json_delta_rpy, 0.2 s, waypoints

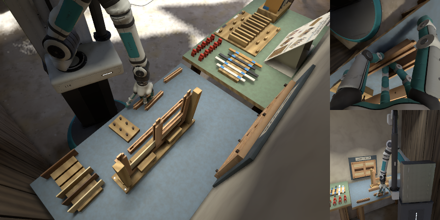R 240 284 27, 0 1 -100, 93 37 1, 17, tips 0 -17 146, 100 -32 139, 8 14 146, -9 14 146, -100 -33 139. Base. Camera 845 70 934, -46 27 -85, 44 89 5

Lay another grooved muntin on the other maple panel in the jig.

{"arm": {"position": {"x": -0.1, "y": -0.6, "z": 19.1}, "grip": 0.01, "thumb": {"thumb_x": 0.0, "thumb_y": 13.5, "thumb_z": -7.0}, "index": {"index_x": -7.1, "index_y": 2.0, "index_z": 4.1}, "middle": {"middle_x": -3.0, "middle_y": -10.4, "middle_z": -5.0}, "ring": {"ring_x": 2.9, "ring_y": -9.4, "ring_z": -4.7}, "little": {"little_x": 7.1, "little_y": 2.0, "little_z": 4.1}}}
